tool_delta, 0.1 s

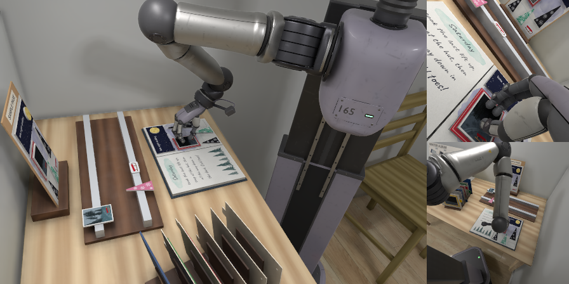R -18 590 779, 0 100 0, -92 0 -40, 13, tips 12 27 104, 20 52 105, 5 52 105, -8 34 56. Base. Camera 623, 7 61 79, 99 -11 0

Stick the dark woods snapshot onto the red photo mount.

R490492502500500500501t500500501i500500500m500500500r500500500 B500500500
